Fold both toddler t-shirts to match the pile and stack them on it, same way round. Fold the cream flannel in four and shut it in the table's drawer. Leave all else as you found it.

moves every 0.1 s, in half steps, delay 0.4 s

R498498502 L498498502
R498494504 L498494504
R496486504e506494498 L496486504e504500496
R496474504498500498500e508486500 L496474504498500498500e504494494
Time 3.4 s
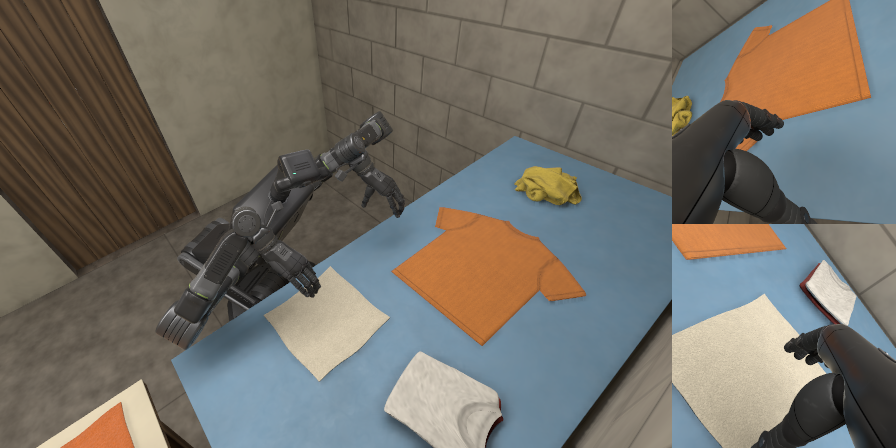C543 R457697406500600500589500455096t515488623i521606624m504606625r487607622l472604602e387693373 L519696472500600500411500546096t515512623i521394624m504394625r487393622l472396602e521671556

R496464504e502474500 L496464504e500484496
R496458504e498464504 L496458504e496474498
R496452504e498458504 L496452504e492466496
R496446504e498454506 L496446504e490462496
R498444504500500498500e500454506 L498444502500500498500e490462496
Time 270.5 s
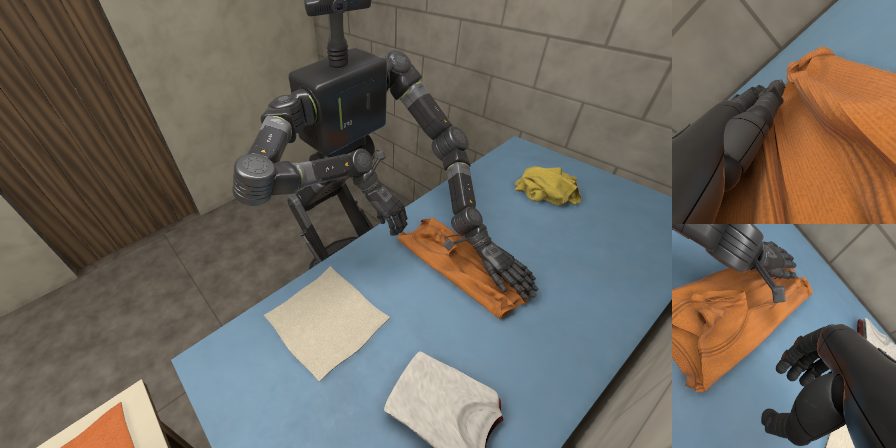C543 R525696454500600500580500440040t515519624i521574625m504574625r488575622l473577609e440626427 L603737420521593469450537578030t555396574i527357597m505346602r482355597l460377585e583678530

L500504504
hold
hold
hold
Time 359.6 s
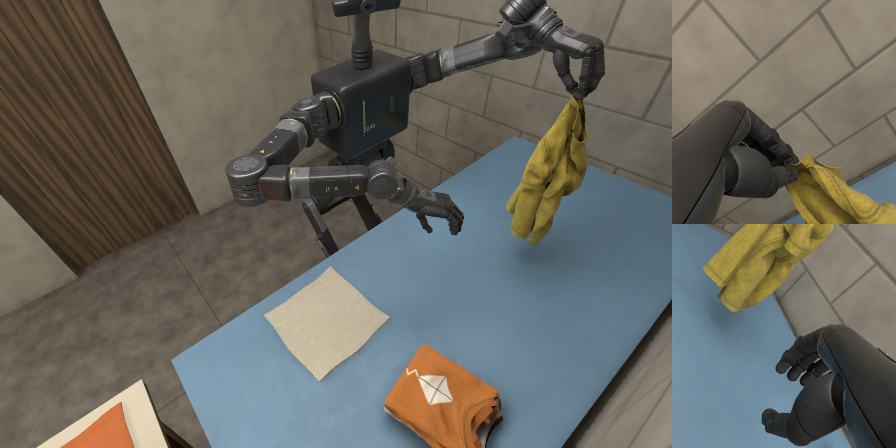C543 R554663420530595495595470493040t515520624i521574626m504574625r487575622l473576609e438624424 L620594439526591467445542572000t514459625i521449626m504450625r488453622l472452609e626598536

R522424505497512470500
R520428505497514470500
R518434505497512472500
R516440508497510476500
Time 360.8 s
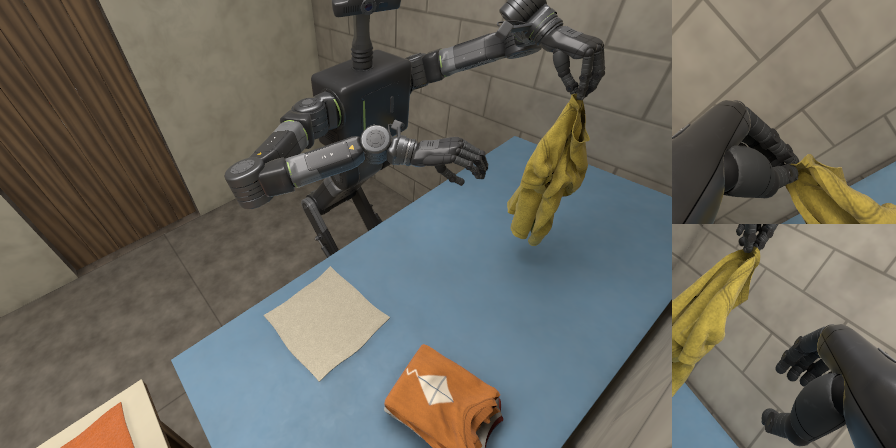C543 R565628421568571480568429480040t515520624i521574626m504574625r487575622l473576609e439626423 L620594439526591467445542572000t514459625i521449626m504450625r488453622l472452609e626597536

hold
R500498504
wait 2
R504496506504502496500t500495500i500505500m500506500r500505500l500505500
R506496508508506494500t500491500i500509500m500509500r500509500l500509500
R510496510510508492500
R512494510512508490500
R512494510514508488500e518512495
R512492512516510488500
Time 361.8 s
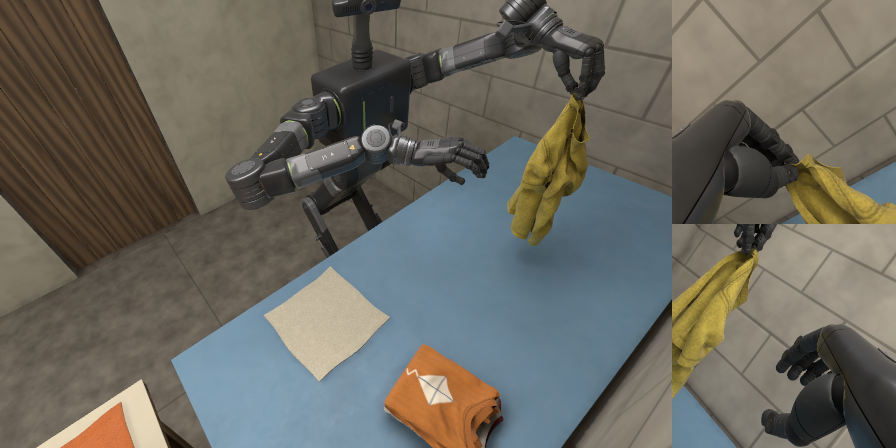C543 R566628421569570480566428477049t515516624i521579626m504579625r487579622l472581609e440627423 L620594439526591467445542572000t514459625i521449626m504450625r488453622l472452609e626597536

R514492514516510486500
R516492513518510485500
R518492513519512483500
R518490515519514483500
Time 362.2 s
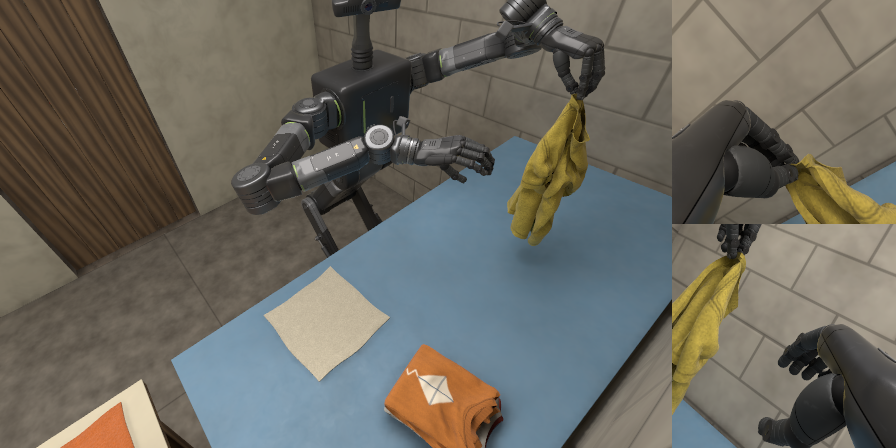C543 R568627423573566482558426466057t515511624i521583626m504583625r487584622l472585609e443630422 L620594439526591467445542572000t514459625i521449626m504450625r488453622l472452609e626597536

R520492515521514483500
R520490515521514481500
R520492515521514481500
R521492517521514481500
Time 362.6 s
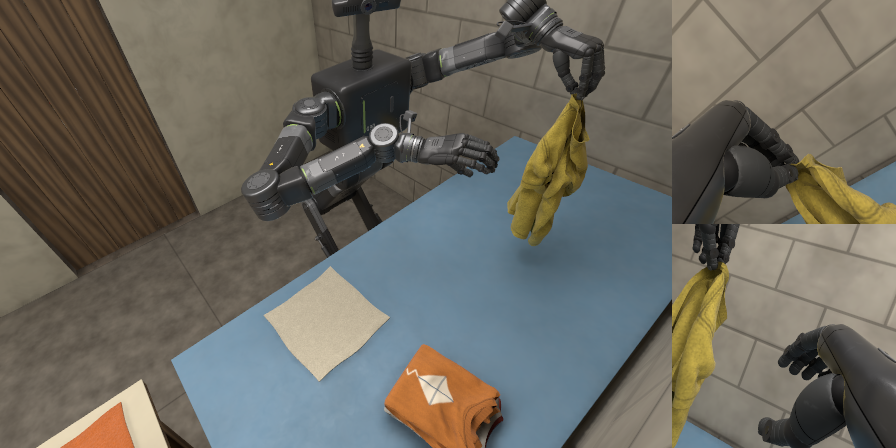C543 R572626425579560484547426452057t515511624i521583626m504583625r487584622l472585609e450635421 L620594439526591467445542572000t514459625i521449626m504450625r488453622l472452609e626597536

R523490517523516479500e554526496
R523490519525516479500
R523490519525516479500
R523490519523516479500
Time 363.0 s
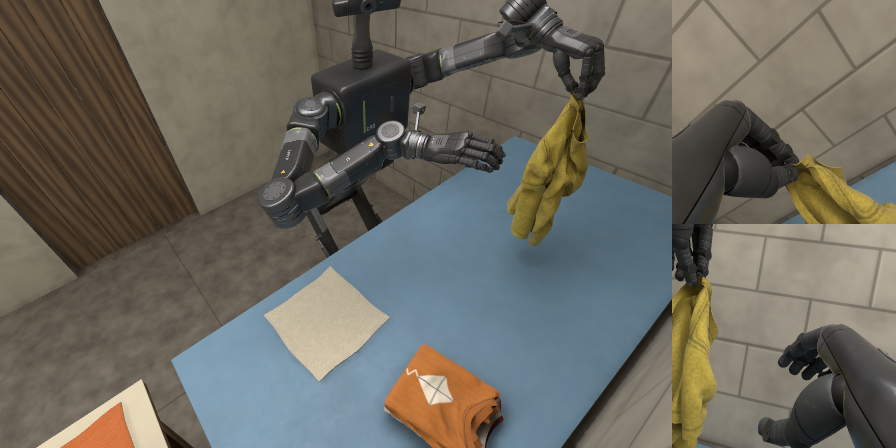C543 R576624427584552485533429438057t515511624i521583626m504583625r487584622l472585609e459641420 L620594439526591467445542572000t514459625i521449626m504450625r488453622l472452609e626597536

R525492517523516479500
R525492517523516479500
R523490517525516479500
R523490517525516479500e569520518
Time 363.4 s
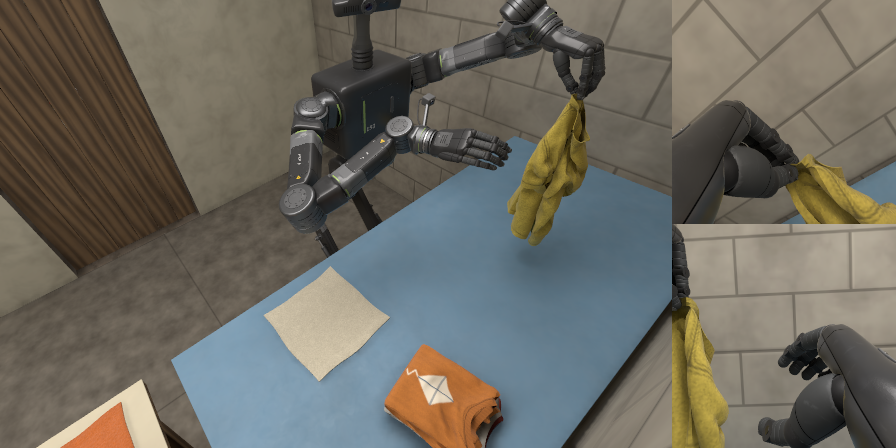C543 R581622430589542484515438423057t515511624i521583626m504583625r487584622l472585609e471647420 L621594439526591467445542572000t514459625i521449626m504450625r488453622l472452609e626597536

R523490517523514481500
R523492517521514481500
R521492517523516481500
R521492517523516481500
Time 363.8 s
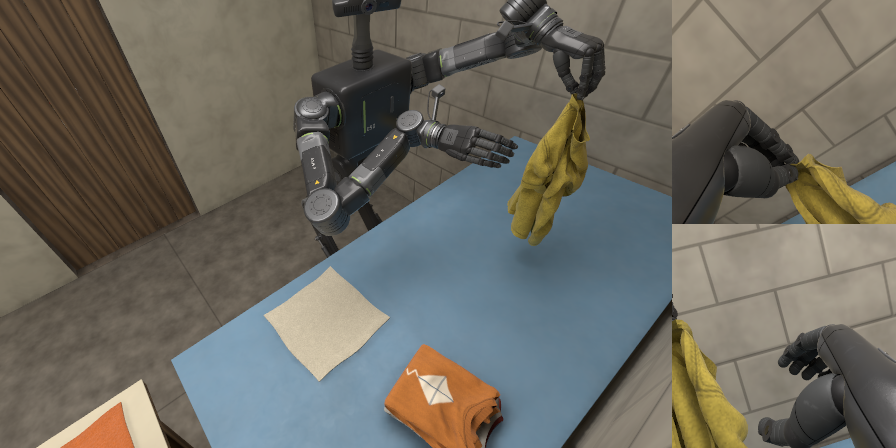C543 R586620433593532480498451413057t515511624i521583626m504583625r487584622l472585609e485652423 L621594439526591467445542572000t514459625i521449626m504450625r488453622l472452609e626597536

R520490515521514481500
R518492515519512481500e553506526
R516492515519512483500
R516492513517512483500
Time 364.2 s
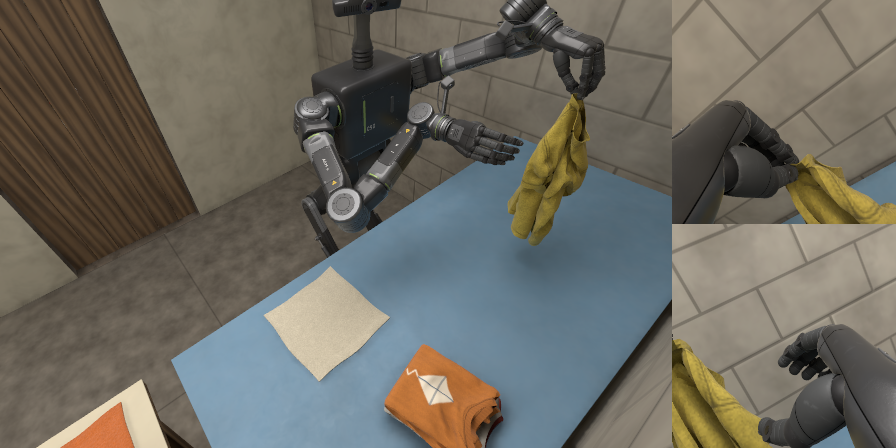C543 R591619436594523475484466407057t515511624i521583626m504583625r487584622l472585609e498656428 L621594439526591467445542572000t514459625i521449626m504450625r488453622l472452609e626597536

R514490512518512485500
R514492512516510488500
R512492512516510488500
R510494510514508488500
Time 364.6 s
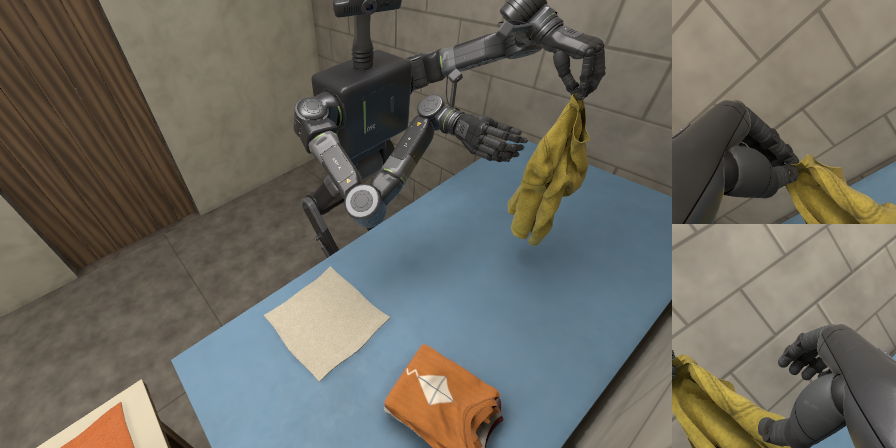C543 R595617439594515470473482406057t515511624i521583626m504583625r487584622l472585609e508657433 L621594439526591467445542572000t514459625i521449626m504450625r488453622l472452609e626597536

R508494510512508490500
R506494508510506492500
hold
R498498502502502498500
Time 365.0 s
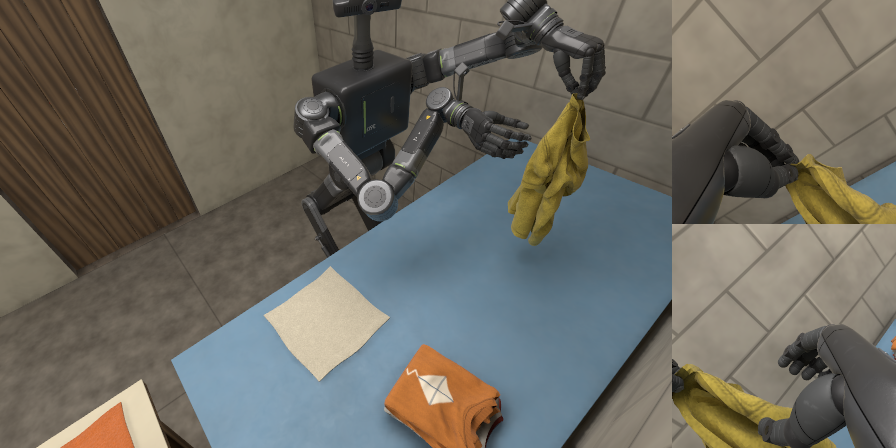C543 R598616440593511465465494406057t515511624i521583626m504583625r487584622l472585609e515658439 L621594439526591467445542572000t514459625i521449626m504450625r488453622l472452609e626597536

R498498500
hold
hold
hold
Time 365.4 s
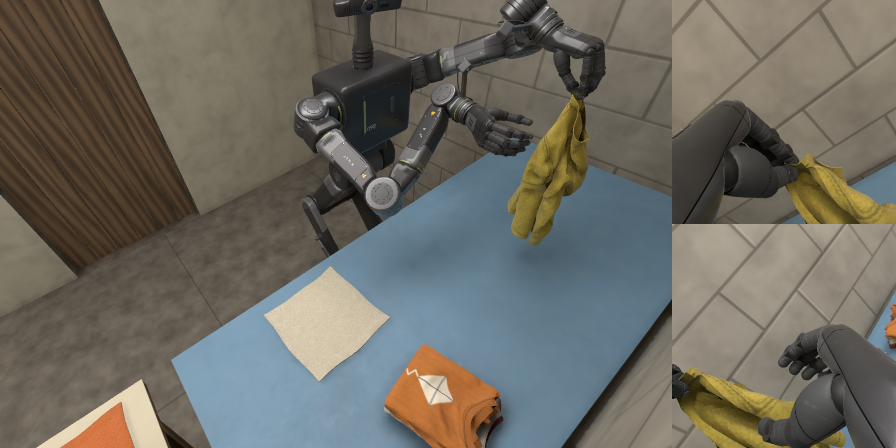C543 R599615441592509463462500407057t515511624i521583626m504583625r487584622l472585609e518658441 L621594439526591467445542572000t514459625i521449626m504450625r488453622l472452609e626597536

hold
R494496498
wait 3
R500498500
R506498498e500494498
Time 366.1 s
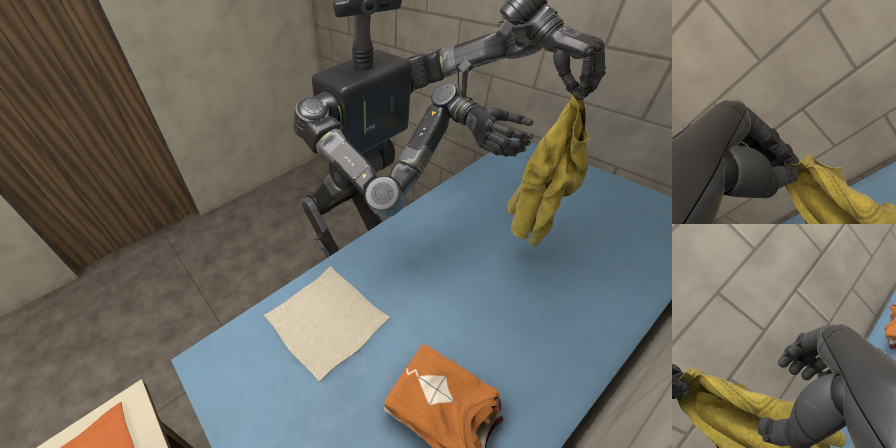C543 R599615441592509462462500407057t515511624i521583626m504583625r487584622l472585609e518658441 L621594439526591467445542572000t514459625i521449626m504450625r488453622l472452609e626597536

R512500496e500494498
R514500494
R516500494
R518500493
R520500493
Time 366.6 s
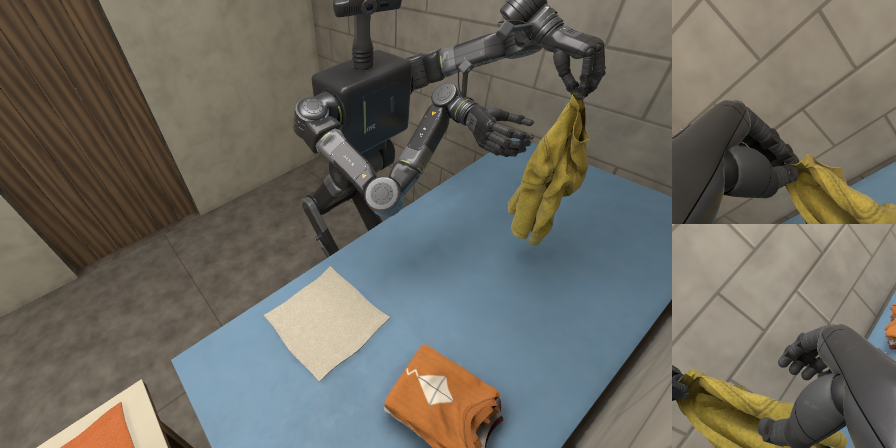C543 R601615440592509462462500407057t515511624i521583626m504583625r487584622l472585609e518657441 L621594439526591467445542572000t514459625i521449626m504450625r488453622l472452609e626597536

R520500491
R520500491 L496496500
R520500491
R520500493
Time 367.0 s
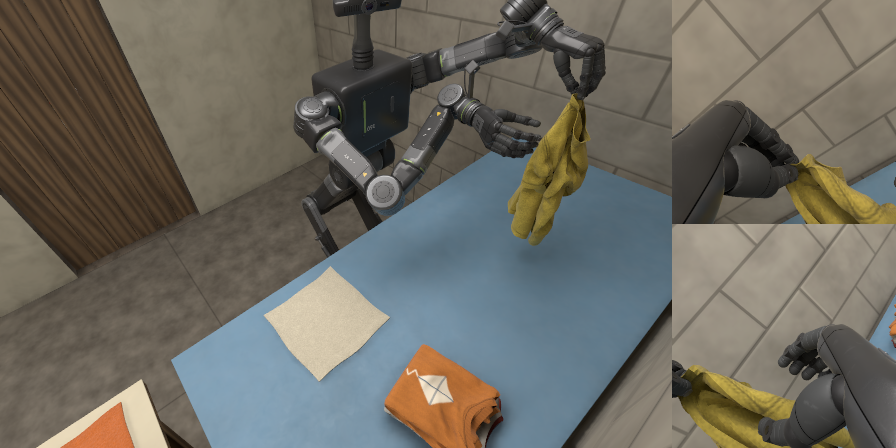C543 R604616439592509462462500407057t515511624i521583626m504583625r487584622l472585609e520657442 L621594439526591467445542572000t514459625i521449626m504450625r488453622l472452609e626597536

R518500491
R518500493
R516500494e504492498
R512498496500498498500e502486494
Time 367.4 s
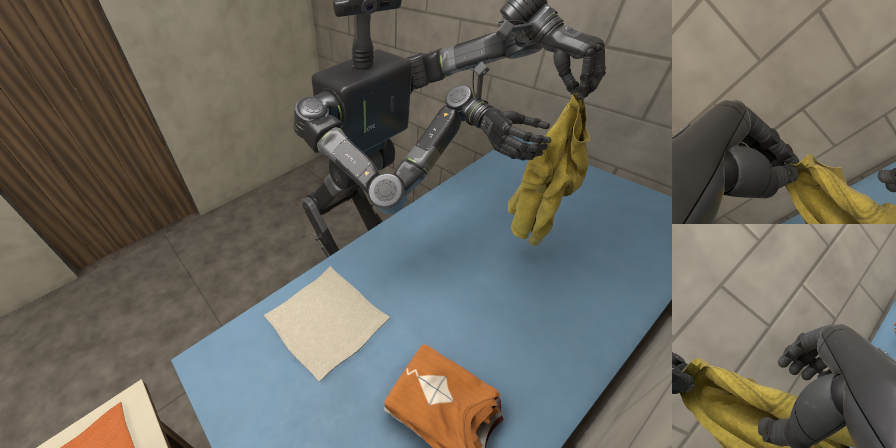C543 R609616437592509462462500407057t515511624i521583626m504583625r487584622l472585609e521657443 L621594439526591467445542572000t514459625i521449626m504450625r488453622l472452609e626597536

R508498496e500484492
hold
hold
hold
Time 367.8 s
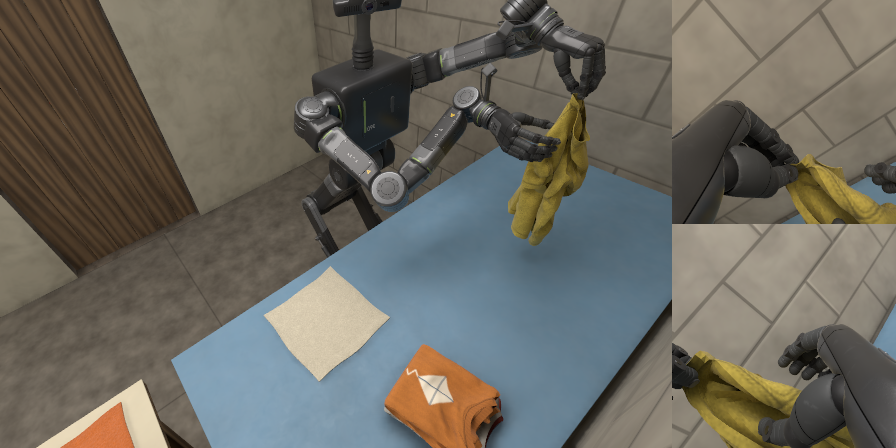C543 R613617436592509462462500407057t515511624i521583626m504583625r487584622l472585609e522655443 L621594439526591467445542572000t514459625i521449626m504450625r488453622l472452609e626597536

hold
hold
hold
Rt500504500i500498500m500498500r500498500l500496500
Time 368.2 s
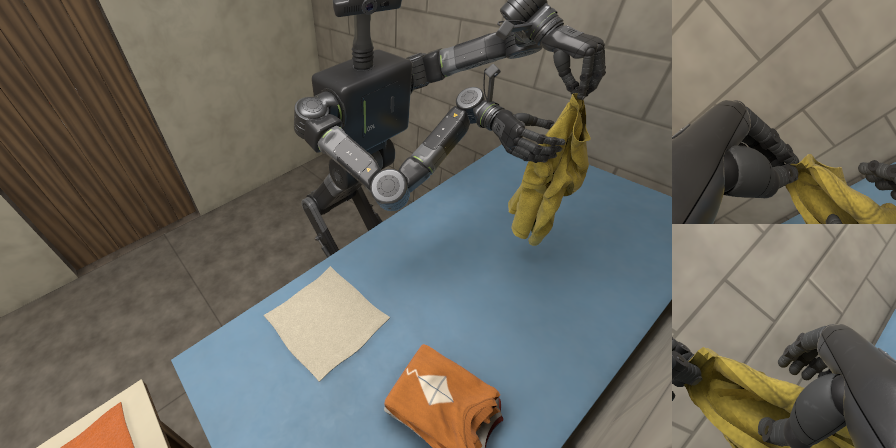C543 R614617435593508463463500407057t515511624i521583626m504583625r487584622l472585609e522654443 L621594439526591467445542572000t514459625i521449626m504450625r488453622l472452609e626597536

Rt500506500i500495500m500495500r500495500l500494500
Rt500506500l500494500
Rt500505500i500495500m500495500r500495500l500494500
Rt500504500i500495500m500495500r500495500l500494500
Rt500503500i500495500m500495500r500495500l500494500
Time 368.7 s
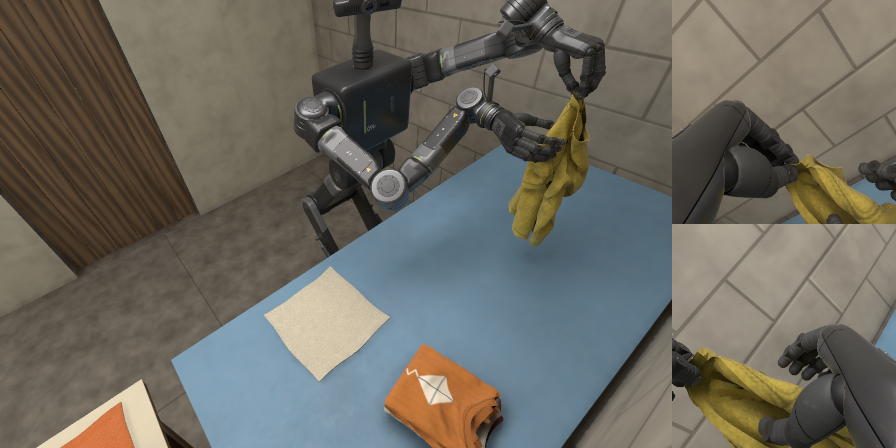C543 R614617435593508463463500407052t515514624i521581626m504581625r487582622l472581609e522654443 L621594439526591467445542572000t514459625i521449626m504450625r488453622l472452609e626597536

Rt500503500i500494500m500495500r500495500l500494500
Rt500504500i500494500m500495500r500495500l500494500
Rt500504500i500494500m500495500r500495500l500495500
Rt500504500i500494500m500495500r500495500l500495500
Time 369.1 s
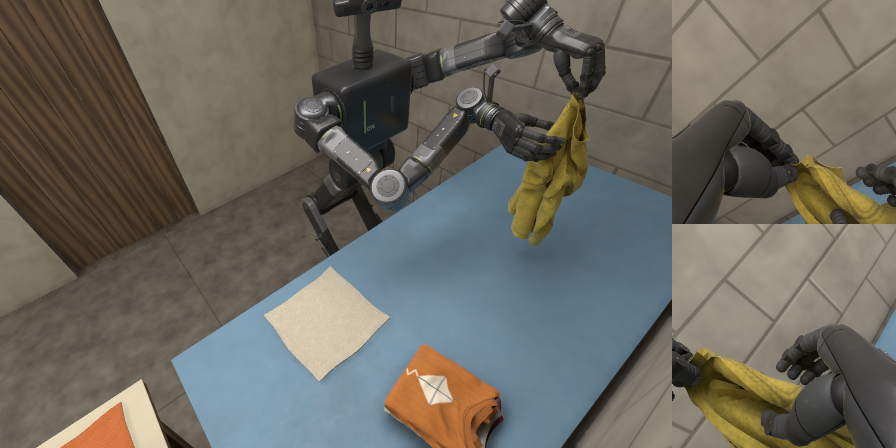C543 R614617435593508463463500407041t515519624i521574626m504574625r487575622l472574609e522654443 L621594439526591467445542572000t514459625i521449626m504450625r488453622l472452609e626597536

Rt500504500i500494500m500495500r500495500l500495500
Rt500504500i500494500m500495500r500495500l500495500
Rt500505500i500494500m500495500r500495500l500495500
Rt500505500i500494500m500495500r500495500l500496500
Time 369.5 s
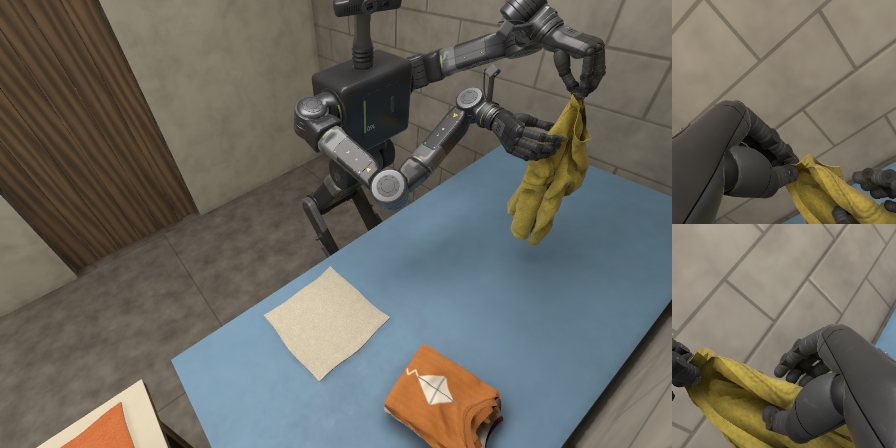C543 R614617435593508463463500407030t515523624i521567626m504568625r487569622l472567609e522654443 L621594439526591467445542572000t514459625i521449626m504450625r488453622l472452609e626597536

Rt500505500i500494500m500495500r500495500l500496500
Rt500505500i500494500m500495500r500495500l500495500
Rt499505500i500493500m500495500r500495500
Rt499505500i500493499m500495500r500495500l501495500
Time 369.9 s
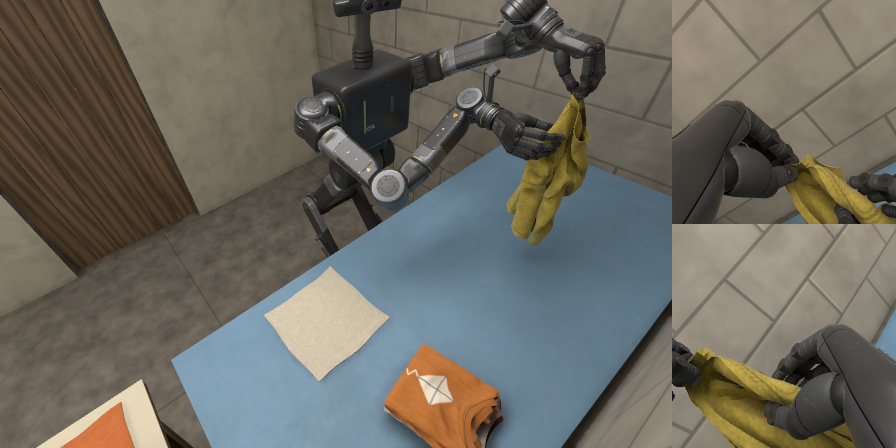C543 R614617435593508463463500407017t515529624i521560626m504562625r487563622l472561609e522654443 L621594439526591467445542572000t514459625i521449626m504450625r488453622l472452609e626597536

Rt500505500i500492498m500495500r500495500l501495500
Rt500506500m500495500r500494500l500495500
Rt500507500m500495500r500494500l500495500
Rt500505499m500494499r500494500
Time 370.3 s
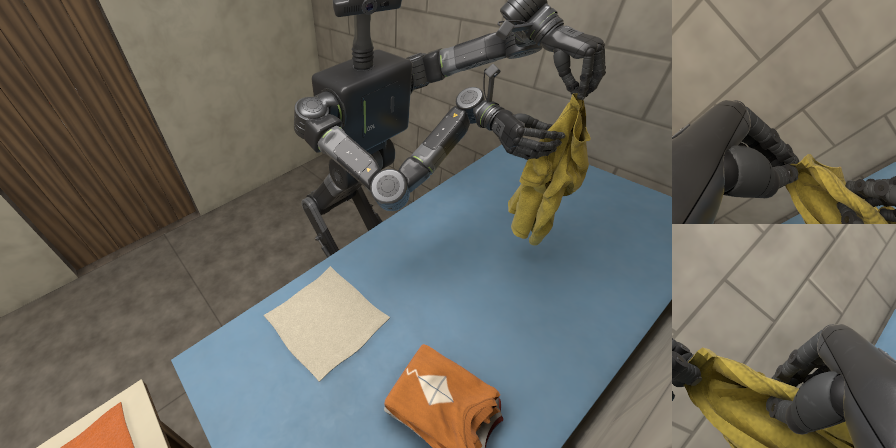C543 R614617435593508463463500407005t515534625i521552626m504556625r487557622l472555609e522654443 L621594439526591467445542572000t514459625i521449626m504450625r488453622l472452609e626597536

Rt501508498i499496499m500498499
Rt501514496i499493497m500497498
Rt502520494i498489496m501496498
Rt502523492i498489496m501494497
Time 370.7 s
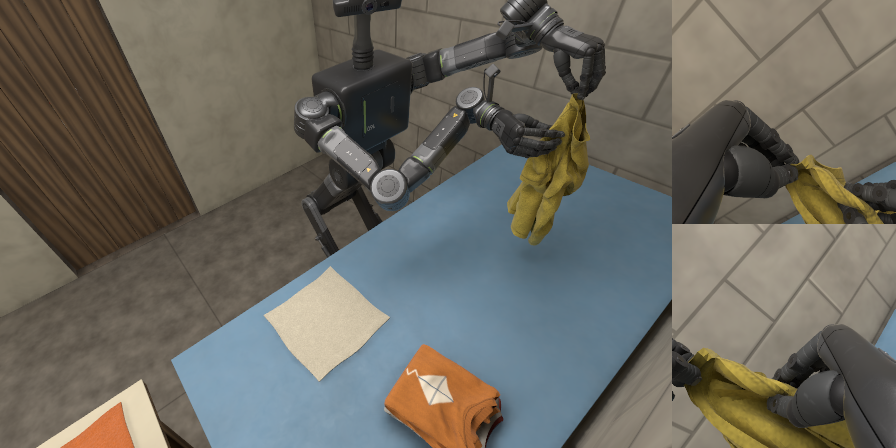C543 R614617435593508463463500407001t515535626i522551626m504551626r487549622l472549609e522654443 L621594439526591467445542572000t514459625i521449626m504450625r488453622l472452609e626597536

hold
hold
hold
hold
hold
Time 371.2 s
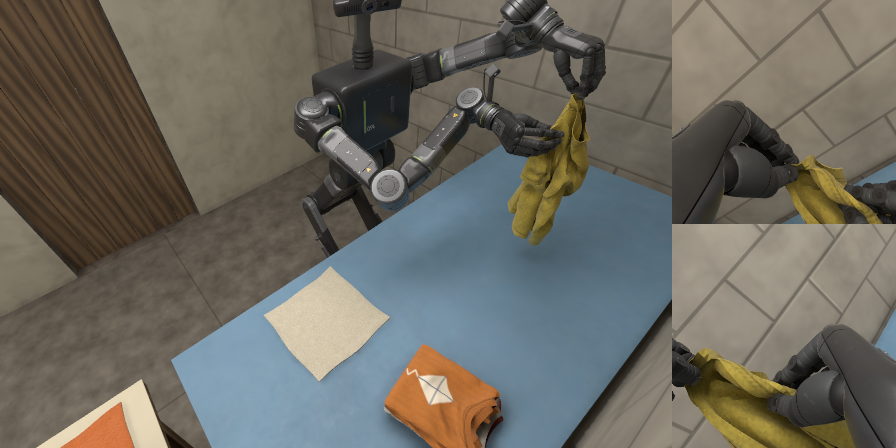C543 R614617435593508463463500407000t514535626i520550625m504551626r487547622l472549609e522654443 L621594439526591467445542572000t514459625i521449626m504450625r488453622l472452609e626597536

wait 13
R494496498498496504500 L496498502498500502500
R490494496496492510500
R486492492494490512500 L496498502496502504500
R484490492494486514500 L494498502496504506500
R484488492494484516500 L496500502494504506500
R484486492493482518500 L496498502494504506500
R482486493491482520500 L496498504494504506500
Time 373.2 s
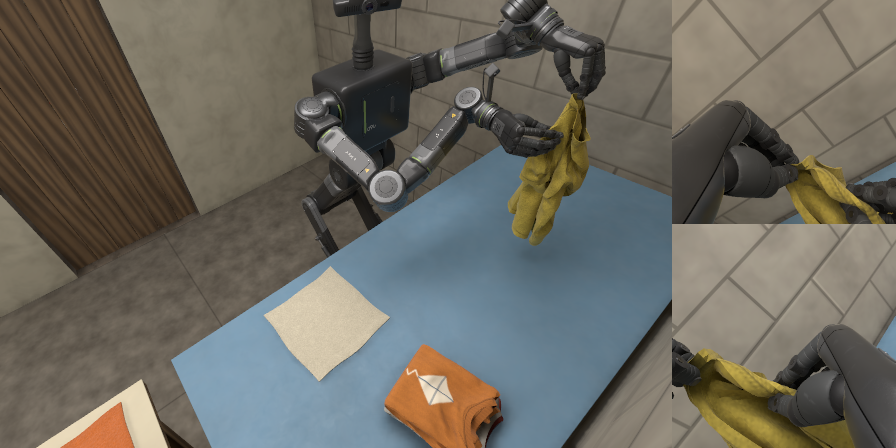C543 R613616435593512467467496406000t514535626i520550625m504551626r487547622l472549609e520653440 L621594439525591466444542571000t514459625i521449626m504450625r488453622l472452609e626598536

R480486491491480522500e467474469 L496498504494504508500
R482484491491480524500 L496500504492506508500
R482482489491478524500 L494500504492506510500
R484482491491476526500 L494500504492506510500
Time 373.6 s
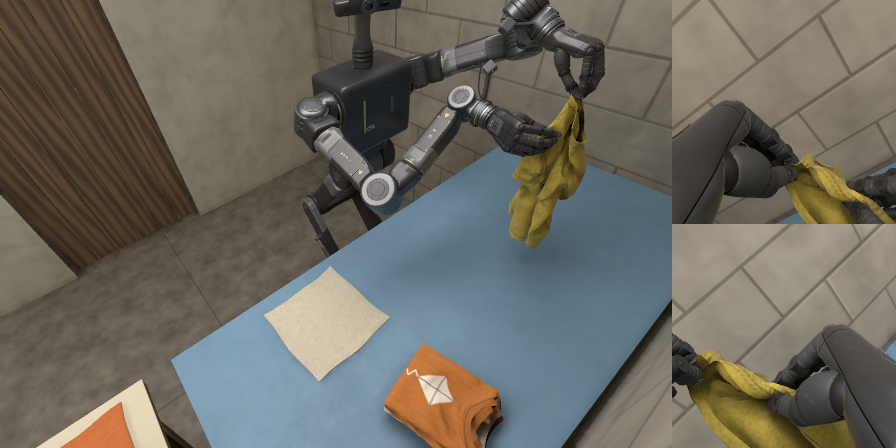C543 R610615433595523477479488403000t514535626i520550625m504551626r487547622l472549609e515651435 L620595439519590462444542571000t514459625i521449626m504450625r488453622l472452609e628600538

R482478491491476526500 L496500504492506510500
R484478492489478524500 L498500504492506508500
R486478494487478522500 L496500504492506510500
R486478494485480522500 L496500504492506510500
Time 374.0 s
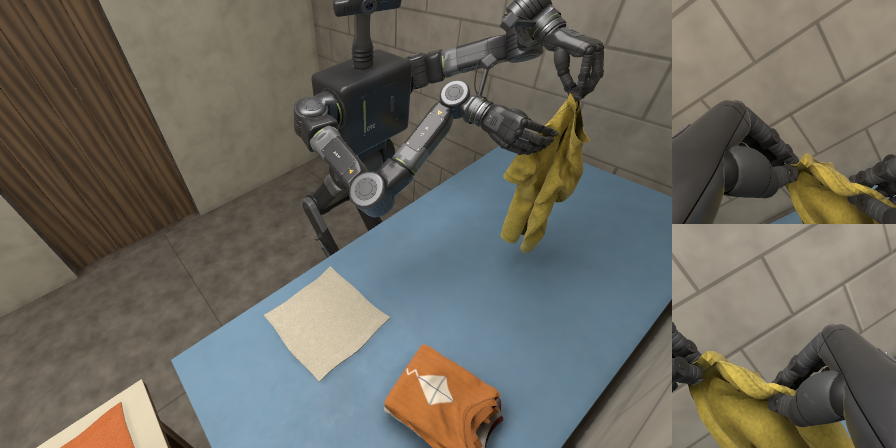C543 R607612431591540490499479402000t514535626i520550625m504551625r487547622l472549609e508646430 L620595440511589456444542571000t514459625i521449626m504450625r488453622l472452609e630602540

R486478494483480521500e475462483 L496502504492506510500
R488476494483482519500 L496500504492506508500
R488478496483482519500 L496502504492506510500
R488476496483482519500 L496500504492506510500
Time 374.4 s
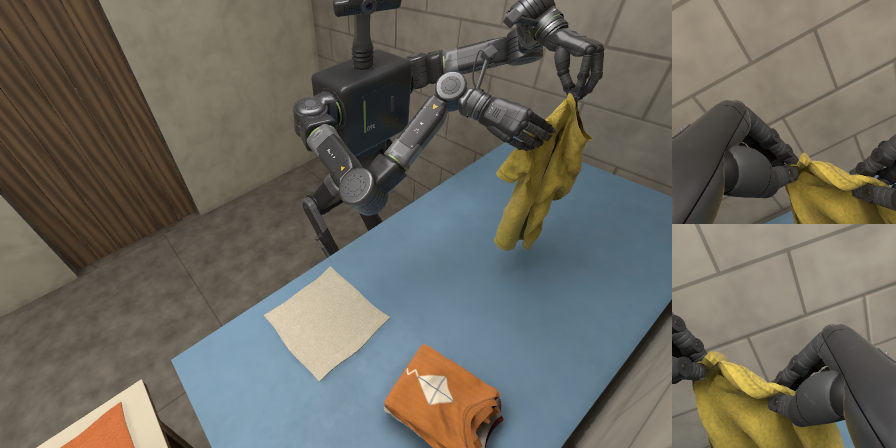C543 R605609431585552498515473405000t514535626i520550625m504550625r487547622l472549609e504639426 L619596440504588452444542572000t514459625i521449626m504450625r488453622l472452609e632606543

R490476496485482516500 L496500506492504510500
R492476498485484516500 L496500504492504508500
R492476498485484516500 L496502504492504508500
R492478498484486514500 L496500504492506508500
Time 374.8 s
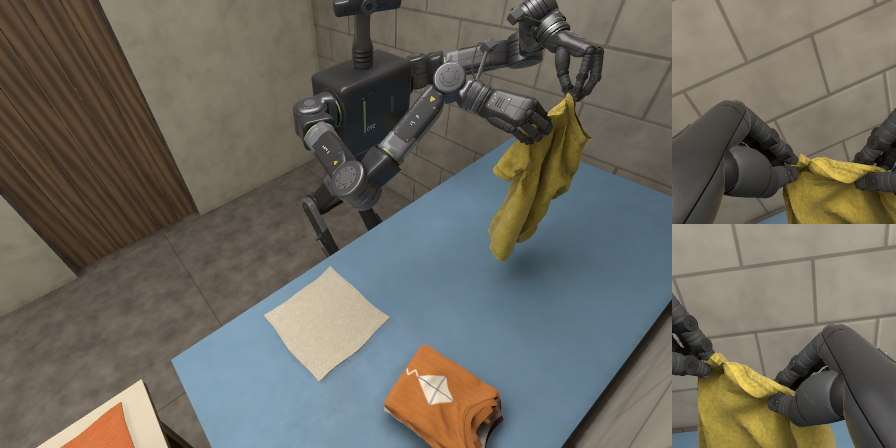C543 R602606430578563501531465412000t514535626i520550625m504550625r487547622l472549609e500632424 L619596441496585447444542572000t514459625i521449626m504450625r488453622l472452609e633609545

R492478498486486514500 L496500504494504506500
R494480500488488512500 L498500502494504506500
R494480500490490510500 L498498502496504506500
R494484500490490508500 L498500502496504506500
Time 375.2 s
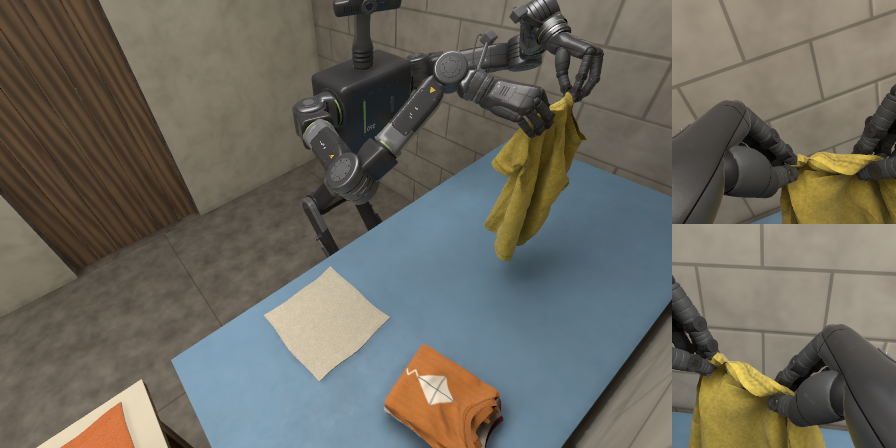C543 R601602429570572502544460420000t514536626i520550625m504550625r487547622l472549609e498626423 L618597441489582443444542571000t514459625i521449626m504450625r488453622l472452609e635612547

R496486500492492508500 L496498502496502504500
hold
R496494502498498502500
L498498502
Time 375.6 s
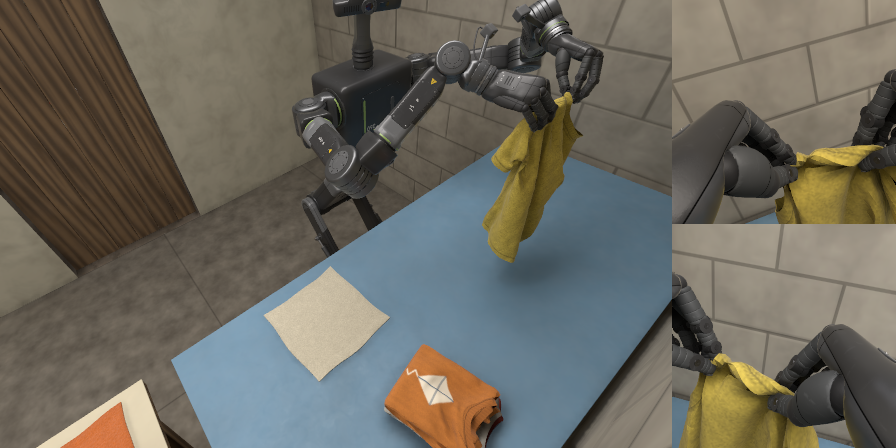C543 R600599429564577502553458426000t514536626i520550625m504550625r487547622l472549609e498622423 L618597441484579441444542571000t514459625i521449626m504450625r488453622l472452609e635614548

hold
hold
hold
L496498500
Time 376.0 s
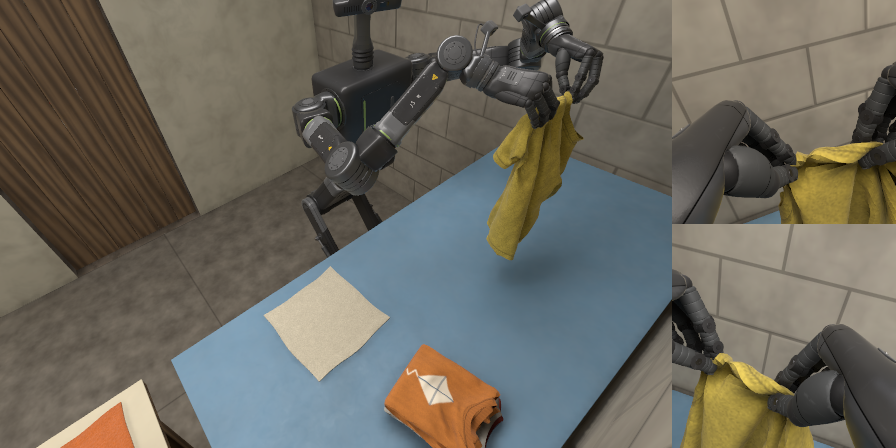C543 R600598429561579502556458429000t514536626i520550625m504550625r487547622l472549609e498621423 L618597441483578440444542571000t514459625i521449626m504450625r488453622l472452609e636615548

L494498498
hold
R498498500
L496498502
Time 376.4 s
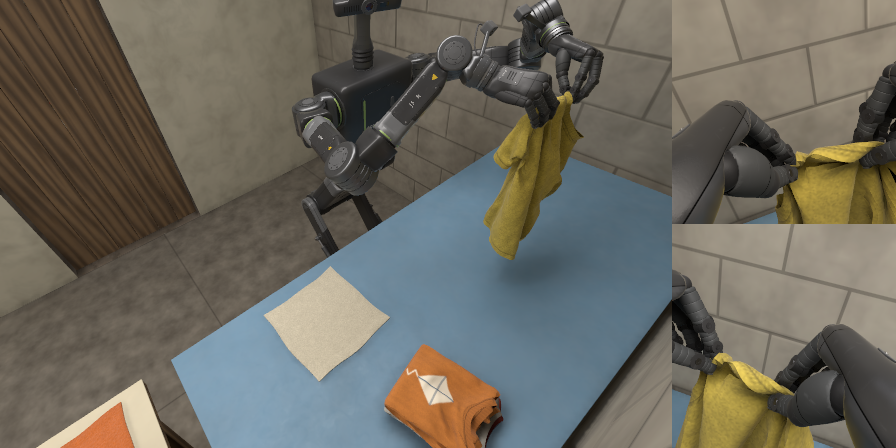C543 R600598429562579502556458429000t514536626i520550625m504550625r487547622l472549609e498621423 L618597441483578440444542571000t514459625i521449626m504450625r488453622l472452609e636615549

hold
hold
hold
hold
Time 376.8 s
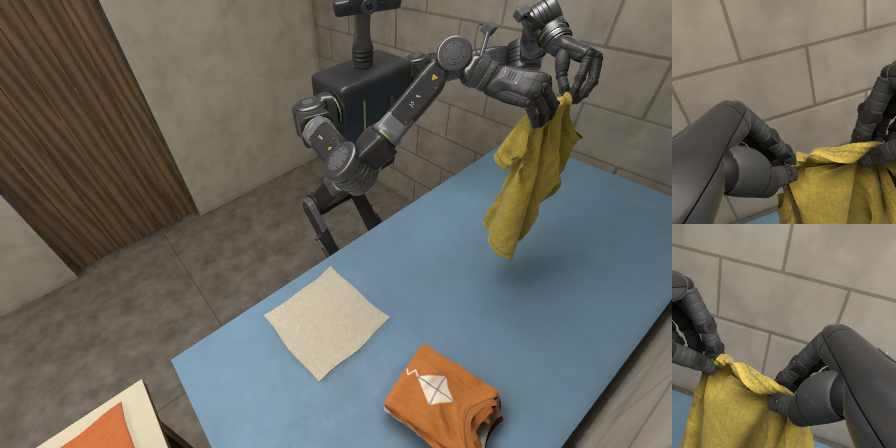C543 R600598429562579502556458429000t514536626i520550625m504550625r487547622l472549609e498621423 L618597441483578440444542571000t514459625i521449626m504450625r488453622l472452609e636615548

hold
hold
hold
hold
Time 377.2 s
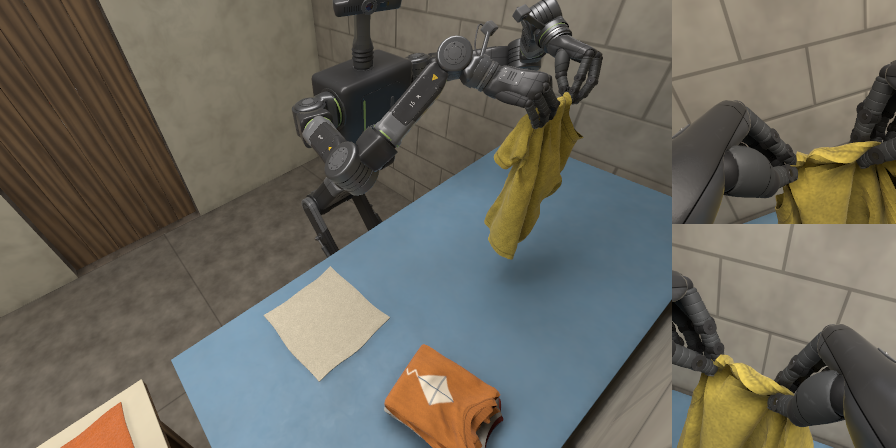C543 R600598429562579502556458429000t514536626i520550625m504550625r487547622l472549609e498621423 L617597441483578440444542571000t514459625i521449626m504450625r488453622l472452609e636615548

hold
hold
hold
hold
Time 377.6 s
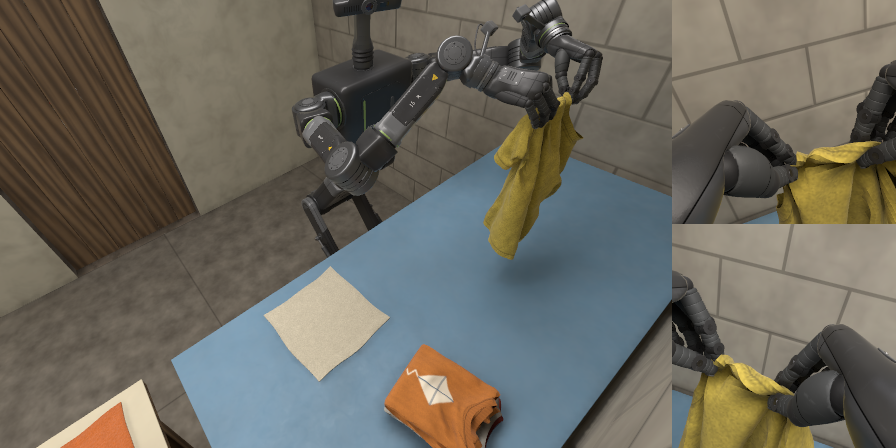C543 R600598429562579502556458429000t514536626i520550625m504550625r487547622l472549609e498621423 L618597441483578440444542571000t514459625i521449626m504450625r488453622l472452609e636615548

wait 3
Lt502485494i500508497m500502498r499497500l499496501
Lt501502499i500493501m499489501r499485502l498485502
Lt501520500i500478501m500477501r499475501l500473501
Lt501525500i499475500m500480500r499473501
Lt500523500i500480499m500487499r501484499l501488499
Lt500511499m500492499r501492498l502493498
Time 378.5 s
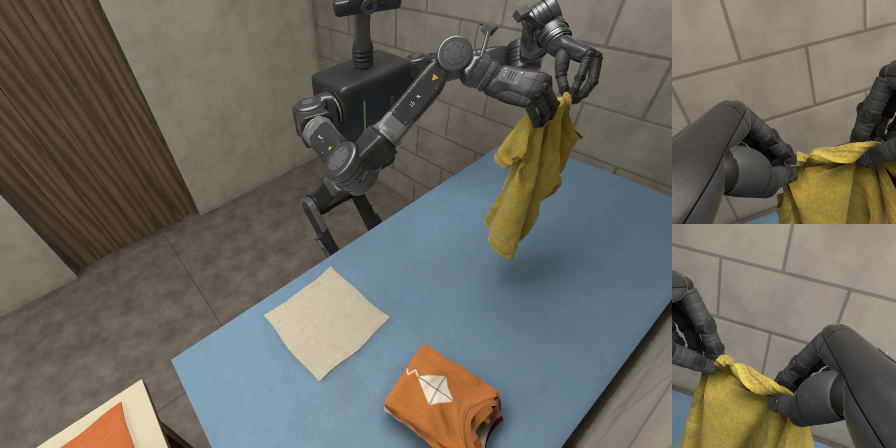C543 R600598429562579502556458429000t514536626i520550625m504550625r487547622l472549609e498621423 L618597441483578440444542571000t514459625i522448626m504447625r487448622l471446610e636615548

Lt500503500m500494500l501495499
hold
hold
hold
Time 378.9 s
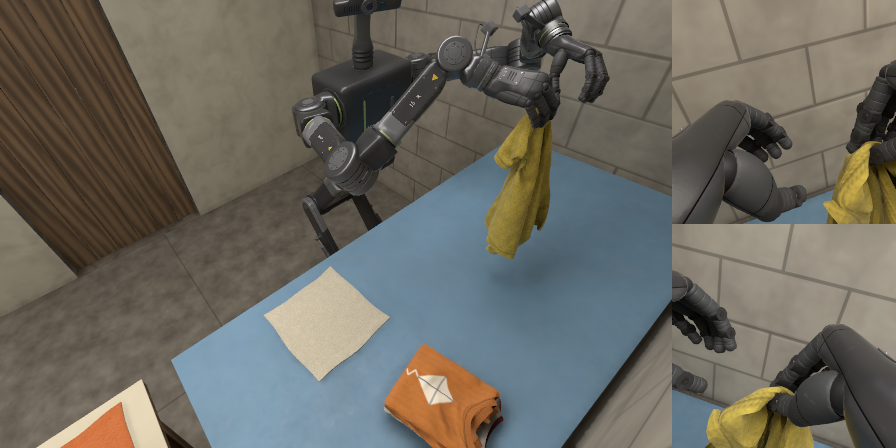C543 R600598429562579502556458429000t514536626i520550625m504550625r487547622l472549609e498621423 L618597441483578440444542571044t515484624i521423626m504426625r487423622l472424610e636615548

hold
hold
hold
hold
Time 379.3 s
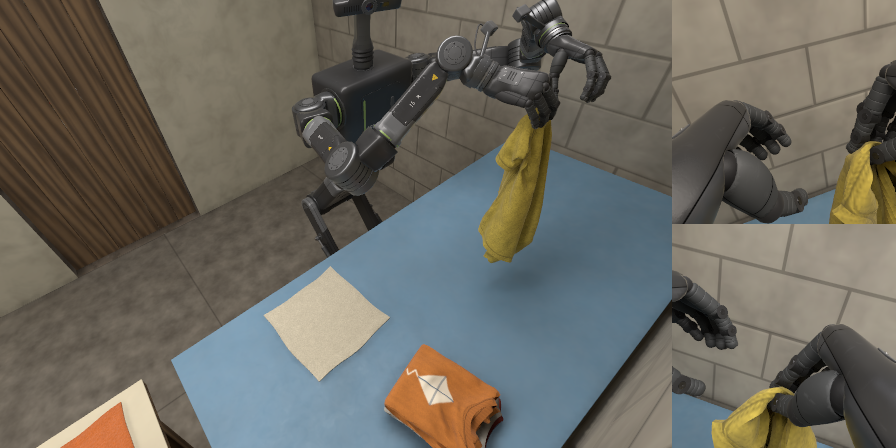C543 R600598429562579502556458429000t514536626i520550625m504550625r487547622l472549609e498621423 L618597441483578440444542571047t515484625i521422626m504422625r487422621l472420610e636615548

hold
hold
hold
hold
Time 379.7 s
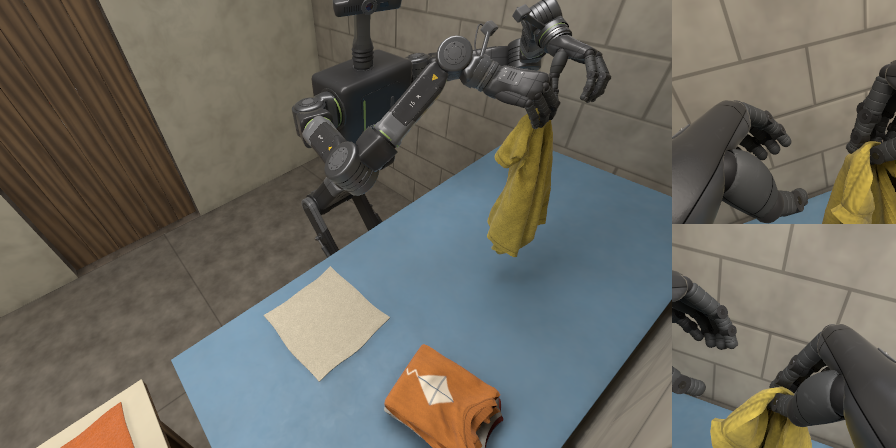C543 R600598429562579502556458429000t514536626i520550625m504550625r487547622l472549609e498621423 L618597441483578440444542571047t515484625i521422626m504422625r487422621l472420610e636615548

hold
hold
L502498508500500502500
L506498516498498504500t500505500i500495500m500495500r500495500l500494500e505502518
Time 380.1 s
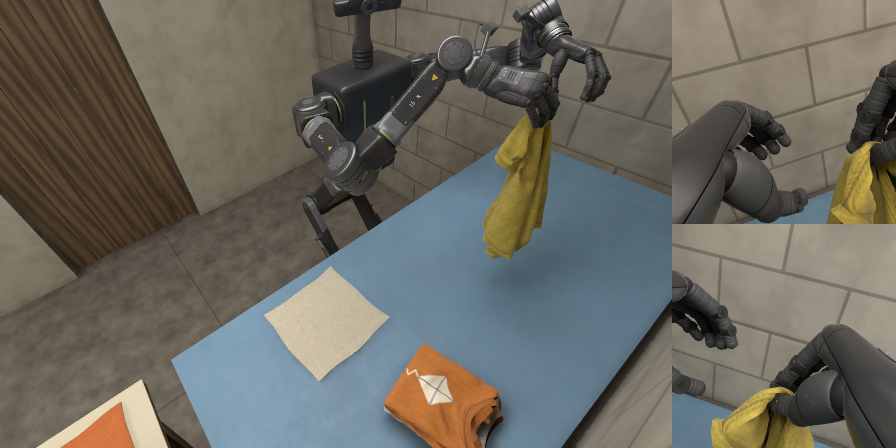C543 R600598429562579502556458429000t514536626i520550625m504550625r487547622l472549609e498621423 L618597441483578440444542571047t515484625i521422626m504422625r487422621l472420610e636615548

L511498524498496504500e507504528
L513498528496496506500e507504530
L515498530496496506500
L515500532496496508500
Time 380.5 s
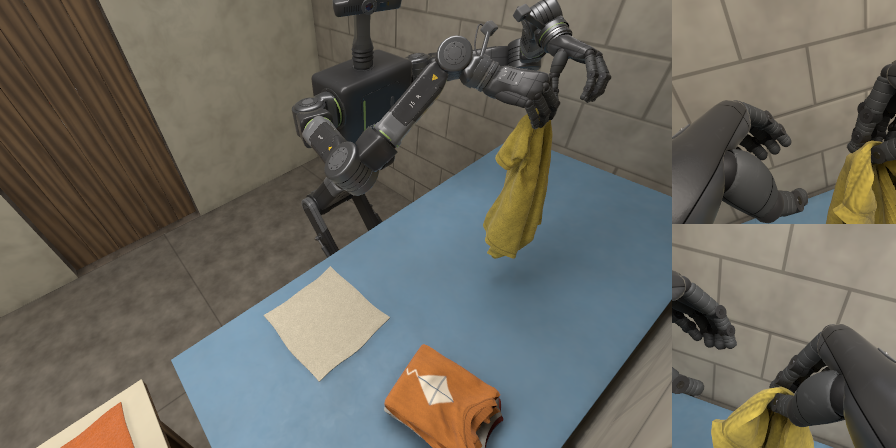C543 R600598429562579502556458429000t514536626i520550625m504550625r487547622l472549609e498621423 L618597442483578440443542571049t515485625i521421626m504421625r487421621l472418610e636615550

L513502534498494508500
L513502534498494510500
L509502532496494510500
L505506530496494510500
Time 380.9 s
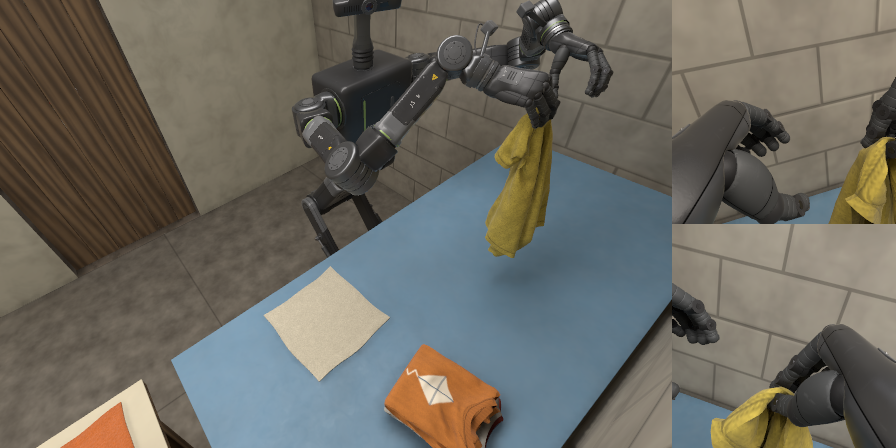C543 R600598429562579502556458429000t514536626i520550625m504550625r487547622l472549609e498621423 L621597448481576438439541568056t515489625i521417626m504417625r487417621l472414610e637616556

L501510530494490512500
L499516530492488514500
L497522530490488514500
L497530530490488514500
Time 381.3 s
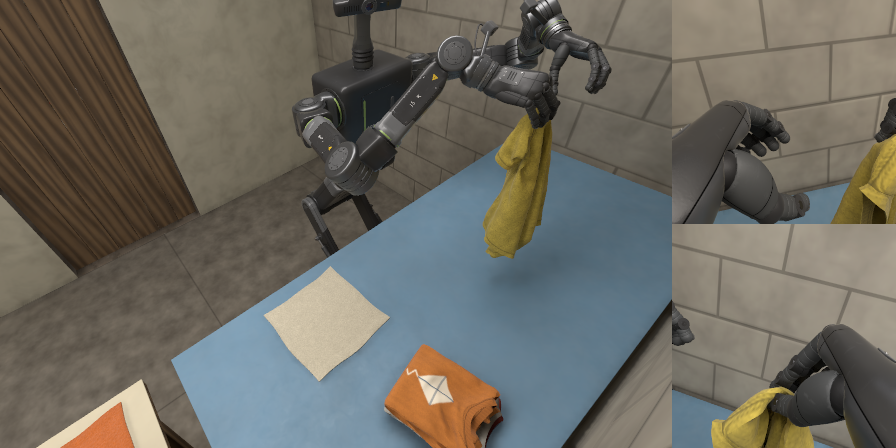C543 R600598429562579502556458429000t514536626i520550625m504550625r487547622l472549609e498621423 L624598454479573435433538564056t515489625i521417626m504417625r487417621l472414610e639619562

L495538532491488516500
L495546530492486516500
L493550528492486516500
L493554526491486516500
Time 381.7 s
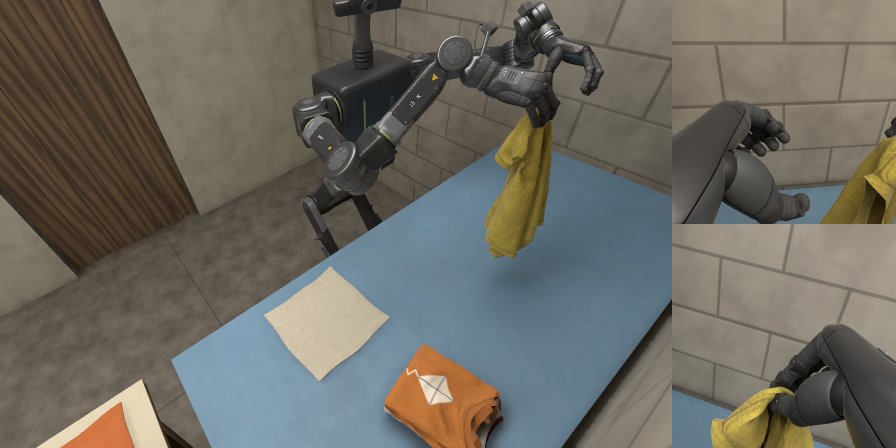C543 R600598429562579502556458429000t514536626i520550625m504550625r487547622l472549609e498621423 L624603459477567429425534556056t515489625i521417626m504417625r487417621l472414610e639623570

L491556524491486516500
L491556522491486516500
L489552518491486516500e493518532
L488550514490486514500
